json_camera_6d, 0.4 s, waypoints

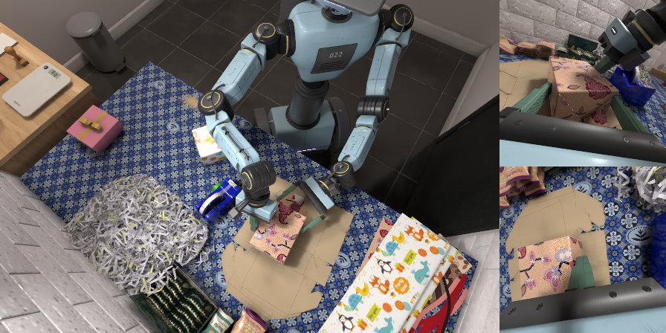R 15 186 766, -3 78 63, -86 -34 37, 0. L 132 148 783, -81 58 -6, -58 -77 28, 110. Camera 838, -3 -38 -93
{"right": {"position": [0.015, 0.186, 0.766], "rotation": [-0.505, 0.531, -0.681, -0.862, -0.342, 0.373], "gripper": 0.000}, "left": {"position": [0.132, 0.148, 0.783], "rotation": [-0.111, -0.260, -0.959, -0.576, -0.770, 0.275], "gripper": 0.110}}

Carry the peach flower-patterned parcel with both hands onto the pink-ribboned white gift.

{"right": {"position": [0.021, 0.184, 0.759], "rotation": [-0.499, 0.538, -0.679, -0.866, -0.328, 0.377], "gripper": 0.000}, "left": {"position": [0.126, 0.141, 0.777], "rotation": [-0.115, -0.258, -0.959, -0.556, -0.783, 0.278], "gripper": 0.110}}
